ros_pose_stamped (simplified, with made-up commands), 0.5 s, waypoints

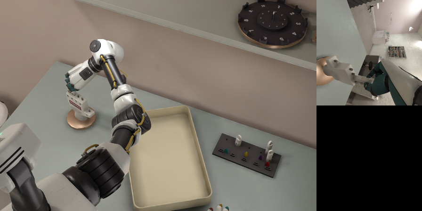R 543 -458 1023, 68 12 -72, -19 98 -1, 2, tips 15 34 124, 16 58 126, 7 45 64, -10 43 57, -22 42 51. Base. Camera -495 101 2290, 45 -44 -78, -71 -71 -1
pose: {position: {x: 0.5426, y: -0.4580, z: 1.0227}, orientation: {x: -0.091, y: 0.924, z: 0.030, w: 0.370}}
gripper: {position: 0.0024}
thumb: {thumb_x: 0.0146, thumb_y: 0.0342, thumb_z: 0.1243}
index: {index_x: 0.0157, index_y: 0.0584, index_z: 0.1257}
middle: {middle_x: 0.0069, middle_y: 0.0449, middle_z: 0.0635}
ring: {ring_x: -0.0104, ring_y: 0.0427, ring_z: 0.0565}
little: {little_x: -0.0221, little_y: 0.0420, little_z: 0.0513}
base: {forward: 0.0000, left: 0.0000, turn_left: 0.000}

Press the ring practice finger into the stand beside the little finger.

pose: {position: {x: 0.5406, y: -0.4585, z: 1.0092}, orientation: {x: -0.091, y: 0.925, z: 0.030, w: 0.368}}
gripper: {position: 0.0000}
thumb: {thumb_x: 0.0200, thumb_y: 0.0677, thumb_z: 0.1086}
index: {index_x: 0.0227, index_y: 0.0253, index_z: 0.1076}
middle: {middle_x: 0.0069, middle_y: 0.0449, middle_z: 0.0625}
ring: {ring_x: -0.0104, ring_y: 0.0435, ring_z: 0.0556}
little: {little_x: -0.0217, little_y: 0.0420, little_z: 0.0513}
base: {forward: 0.0001, left: 0.0000, turn_left: 0.000}
